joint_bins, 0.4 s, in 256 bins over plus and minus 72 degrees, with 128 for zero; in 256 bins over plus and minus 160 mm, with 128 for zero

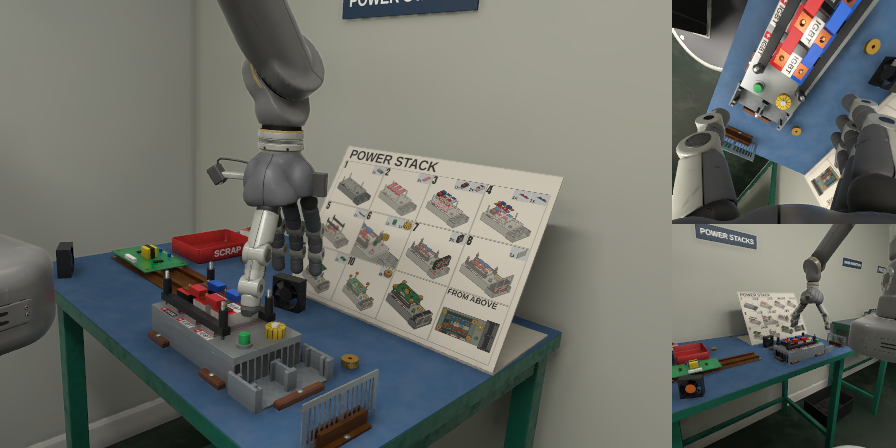R joints 60 19 45 128 -33 47 -28, 442 -136 137, 0 0 -100, 96 27 0, 149, tips 0 -88 177, 30 85 179, 0 85 179, -30 85 179. Torso joints 748. Base. Camera -133 -564 391, 84 49 -24, 52 -85 6

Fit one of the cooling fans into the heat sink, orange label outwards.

122 132 126 123 125 133 132 199 128 134 128 128 119 128 128 118 128 128 118 128 128 128 128 128
